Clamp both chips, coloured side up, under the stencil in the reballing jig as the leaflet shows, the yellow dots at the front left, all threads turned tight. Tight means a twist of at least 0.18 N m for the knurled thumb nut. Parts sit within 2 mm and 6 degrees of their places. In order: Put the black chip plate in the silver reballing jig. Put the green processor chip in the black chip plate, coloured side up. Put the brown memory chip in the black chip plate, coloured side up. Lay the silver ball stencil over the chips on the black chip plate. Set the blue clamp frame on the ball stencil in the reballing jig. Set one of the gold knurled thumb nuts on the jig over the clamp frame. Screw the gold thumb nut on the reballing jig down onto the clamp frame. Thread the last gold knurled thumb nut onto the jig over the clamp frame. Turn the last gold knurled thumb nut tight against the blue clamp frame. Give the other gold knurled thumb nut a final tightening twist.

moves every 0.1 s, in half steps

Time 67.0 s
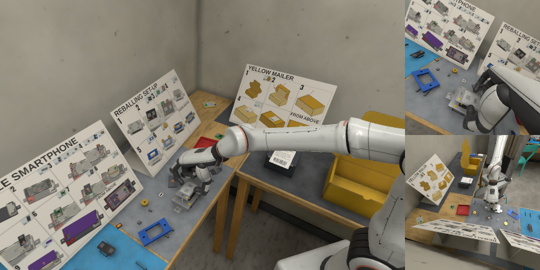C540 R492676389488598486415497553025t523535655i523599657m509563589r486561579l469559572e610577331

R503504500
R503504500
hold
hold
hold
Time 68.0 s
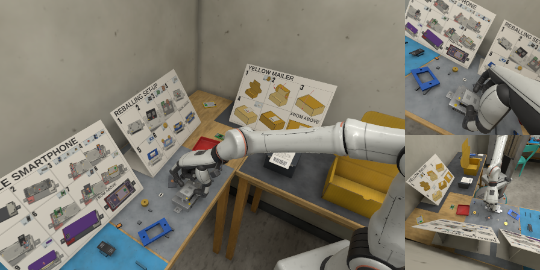C540 R492678390487598486415497553025t523534655i524599656m509563589r486561579l469559572e609577332

hold
hold
R500506500
R498506501
hold
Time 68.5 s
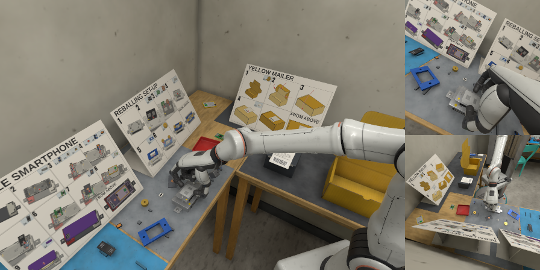C540 R492679390488598486415497553026t524534655i524598656m509563589r486561579l469559572e609577332

hold
R504498499
R506498498
R508498497
R508498497
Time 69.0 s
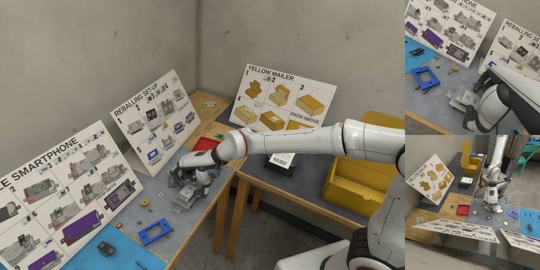C540 R492679389487598486415497553025t523535655i523599656m509563589r486561579l469559572e609577332

R508498497
hold
R502498499
R500498500
hold
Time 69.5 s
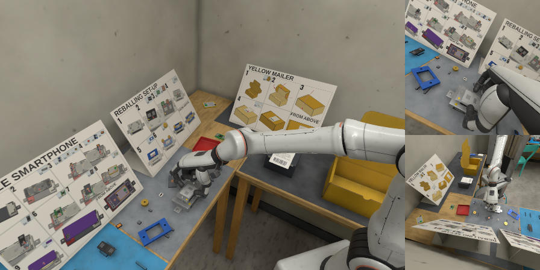C540 R492679389488598485415497553025t524535655i523599656m509563589r486561579l469559572e609577332

hold
R502498503
R504498505
hold
hold
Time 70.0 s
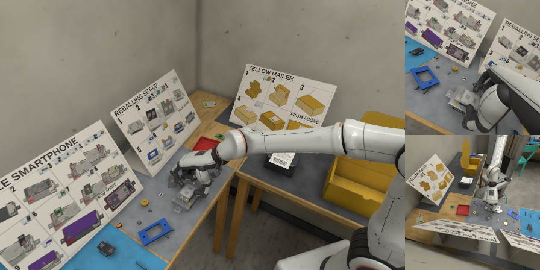C540 R492679390487598485415497553025t524535655i524599656m509563589r486561579l469559572e609577332

R502498499
R500498497
R499498496
R498498494
hold
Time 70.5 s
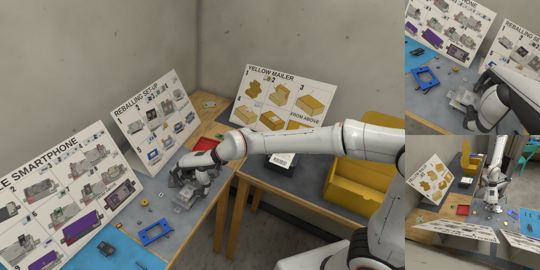C540 R492679389488598486415497553025t523535655i523599656m509563589r486561579l469559572e609577332

hold
R503498500
R505498503
hold
hold
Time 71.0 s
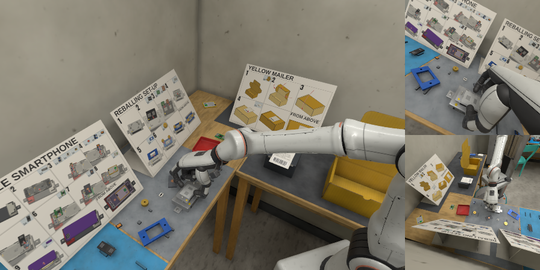C540 R492679389487598485415497553025t524535655i524599656m509563589r486561579l469559572e609577332

Rt500507497i501494498
hold
hold
R503502500
R503506500
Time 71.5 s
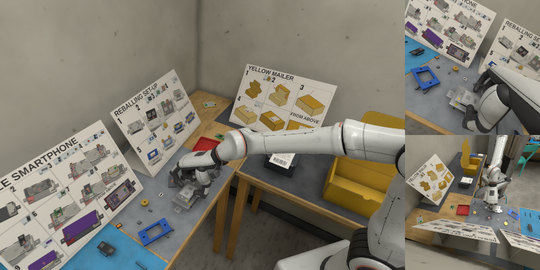C540 R492680389487598486415497553025t524535655i524599656m509563589r486561579l469559572e609577332

R503508500
R503506500
hold
hold
Rt499506498
Rt499503499i500497499
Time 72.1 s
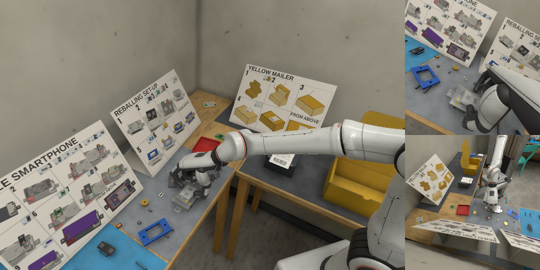C540 R492681389488598486415497553025t524535654i524599656m509563589r486561579l469559572e609577332

Rt500499500i500501500
hold
Rt500498500i500502501
Rt500497500i500501500m500499504r500499502l500499502
Rm500499508r501495505l501497507
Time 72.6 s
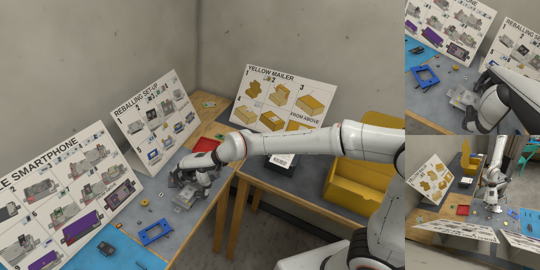C540 R492681390488598486415497553028t524533654i524601657m509563591r486560580l468559573e608577332

Rm500499508r500497509l501498505
Rt499499500m500500509r500499505l501498508
Rm500500508r500500504
Rm500500507r500500503l501499506
Rl501499503
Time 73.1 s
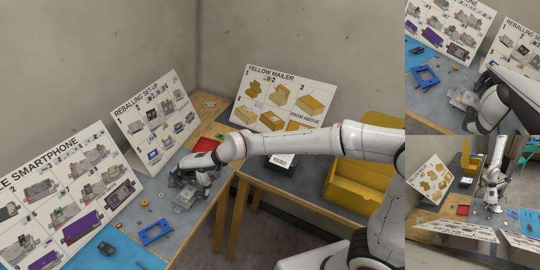C540 R492681389487598486415497553028t523532654i524601656m509562604r486557589l470556583e608577332

Rr500500503l501500502
Rt500501500r500500503
R502480499503500500500t500499502i499502502r500500503l500500501
R499456496506502501500r500500503
R498452491511504501500
R497468487518504501500t500500501
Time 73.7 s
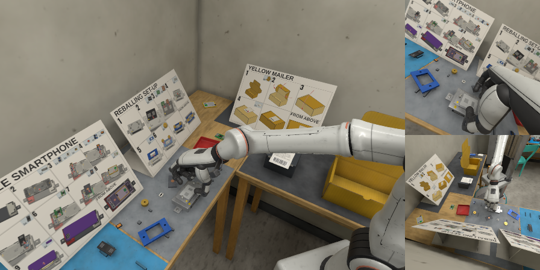C540 R492674389487599490416494554030t523531656i523603658m509562605r486557594l469555585e612577330

R495482484521504501500t500500501
R493488485522506503500
R496490488519506505500
R497492487517504505500
R497494487515504503500
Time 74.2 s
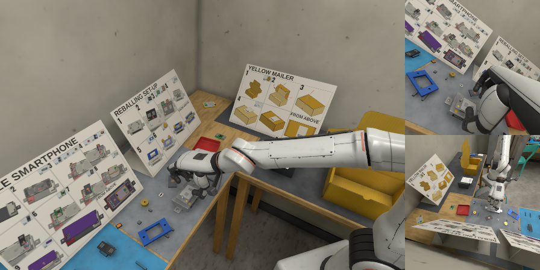C540 R490671386484598509419482556030t523531657i523603658m509562605r486557594l470555585e617576326

R496496488514504502500
R496496488512504503500
R496494488514504504500
R494494487515506506500
R493494485516506508500
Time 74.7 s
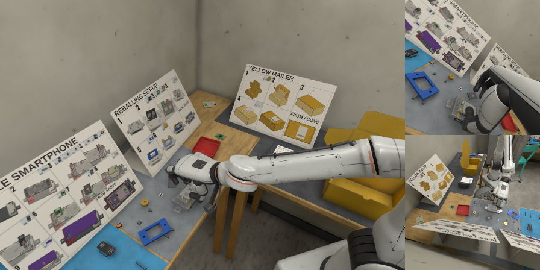C540 R488670383481596522422471556030t523531657i523603658m509562605r486557594l470555585e619576325

R488494479517508509500
R482494468519510511500
R465496449511516514500
R445496426499524518500
R440504420487526513500
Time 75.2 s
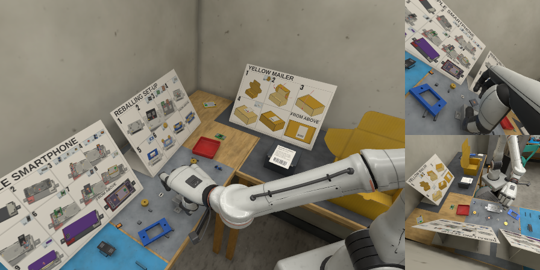C540 R479668372473590535435457563030t523531657i523603658m509562605r486557594l470555585e612576325

R447512432477524503500
R458516454471518489500
R466518466467514478500
R471518477465512472500
R476522483467508468500
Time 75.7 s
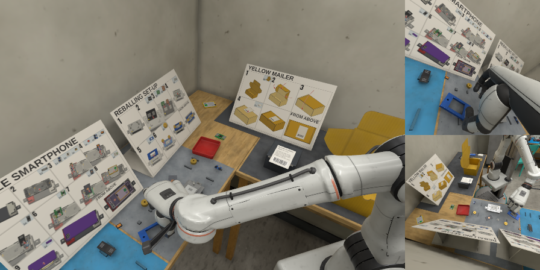C540 R468673358490598515445482582030t523531657i523603658m509562605r486557594l470555585e594580325

R482528486472506471500
R486534488480504478500
R493524495489502489500
hold
hold
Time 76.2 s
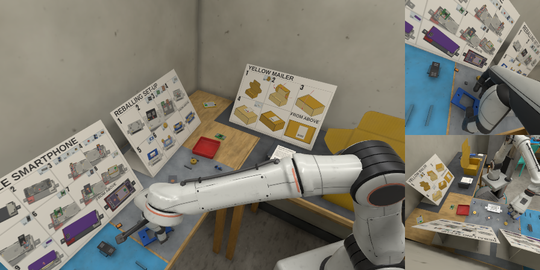C540 R466680355508600499447505585030t523531657i523603658m509562605r486557594l470555585e582585326

hold
hold
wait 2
R502498503
hold
hold
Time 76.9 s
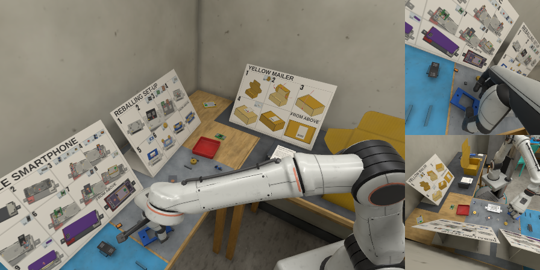C540 R466680355507600499447505585030t523531657i523603658m509562605r486557594l470555585e582584326

hold
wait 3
R497516492502500499500
R490532485
R493536488
R499524496500498500500
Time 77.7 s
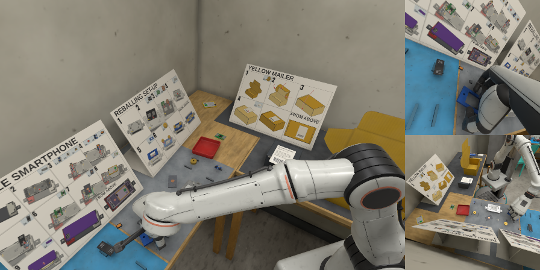C540 R464686353508600499447505585030t523531657i523603658m509562605r486557594l470555585e579586326

R503512500
hold
R503500500i500499500
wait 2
R503502500
R503504500
Rt499501500i500499501
hold
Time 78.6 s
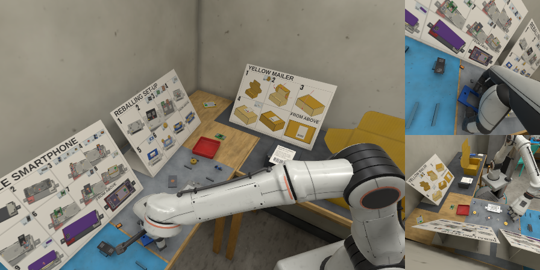C540 R464687353508600500446504584031t523530657i523603658m509562605r486557594l470555585e579586326

Ri500499501
hold
Rt500501499i500499501
R503502500
R503500500
hold
R503500500
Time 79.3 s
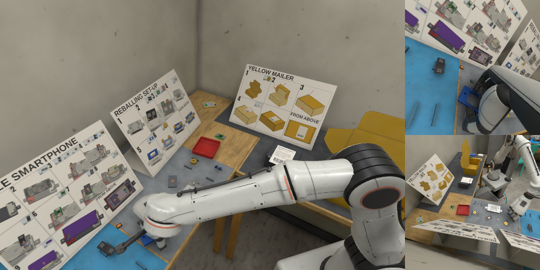C540 R464687353508600500446505584031t523530657i523603659m509562605r486557594l470555585e579586326

hold
Rt500502500
Rt500503500i500498500
Rt501506499i501495499m500500498r499500497l501500498
Rt501509498i501491498m500499495r500500496l501501496
Rt501510497i502490497r500500496
R502500499i501491497m500500495r500500496l501501496
Rm500500495r500500496l501501496
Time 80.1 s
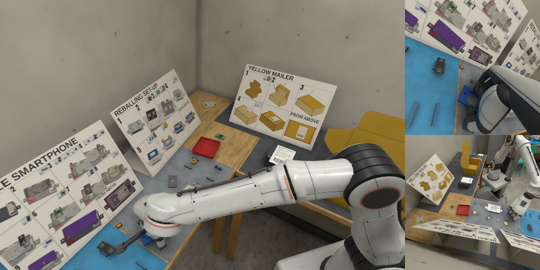C540 R465687353508600499446505584028t523532656i523601659m509561601r486557590l470556581e579586326

Rr500500496
Rt501509498m500500496r500501496l500501497
Rm500500496r500501496l500501497
hold
R503498500m500500496r499501496l500501497
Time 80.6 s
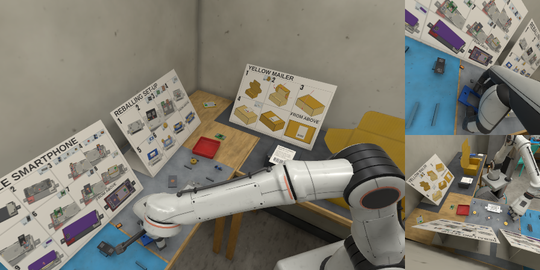C540 R465687353508600499446505584028t523532656i523601659m509562593r486558583l470558575e579586326

R503496500
R503494500m500501497r499502498l500501498
R501490502
R501476502m500502498r500502499
R505460503502500503500
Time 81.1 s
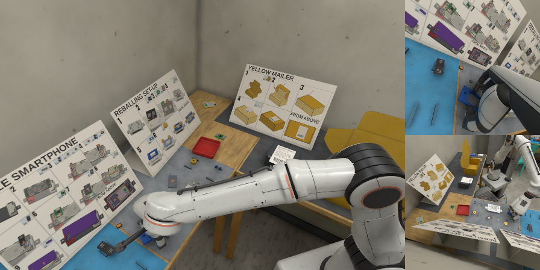C540 R465686353508600499446505584027t523534656i523601659m509563590r486559580l469559573e580586326

R513446510514496517500
R520446520526492530500
R527456525534490534500
R528468526536490533500
R530476535535488528500
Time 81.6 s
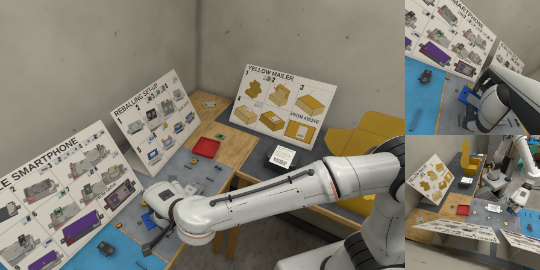C540 R468673360483596522444472578027t524534656i523601659m509564589r486560580l469559573e597579324

R534476547533484522500
R543478571528480506500
R551478590518478491500
R552482599512478483500
R548488590504480479500
